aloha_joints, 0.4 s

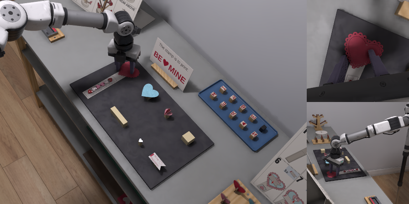R joints -36 98 118 63 66 67 -51, 882 75 24, 2 -6 -100, 51 -86 7, 46. Torso joints 629. Base. Camera 330 -573 1040, 43 37 -82, 74 -66 9
[-0.623, 1.710, 2.066, 1.105, 1.146, 1.163, -0.888, 0.42, 0.629, 0.000, 0.000, 0.000]

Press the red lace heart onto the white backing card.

[-0.561, 1.718, 2.100, 1.054, 1.160, 1.230, -0.908, 0.41, 0.629, 0.000, 0.000, 0.000]
